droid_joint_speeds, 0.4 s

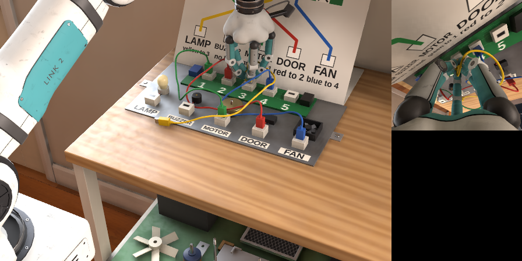R joints 8 54 61 0 66 171, 747 -92 875, 0 0 -100, -100 -1 0, 9, tips 0 -10 148, 15 -3 150, 7 12 147, -7 12 148, -12 -3 148. Torso joints 613. Base. Camera -264 -532 1583, 68 39 -62, 47 -88 -4

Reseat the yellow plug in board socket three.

[0.00, 0.02, 0.01, 0.00, -0.03, 0.00, 1.00, 0.000, 0.000, 0.000, 0.000, 0.000, 0.000, 0.000, 0.000, 0.000, 0.000, 0.000, 0.000, 0.000, 0.000, 0.000, 0.000, 0.000, 0.000, 0.000]
